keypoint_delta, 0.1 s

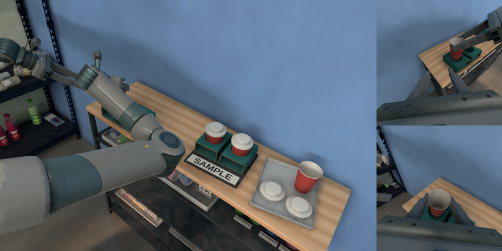R -249 590 960, 10 59 80, 99 -1 -12, 67. L -417 595 998, 75 59 29, 36 0 -93, 60. Base. Camera 724, 4 63 78, 100 -6 0

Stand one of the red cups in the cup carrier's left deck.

R500536500505500499496500501 L500500500 B500500500
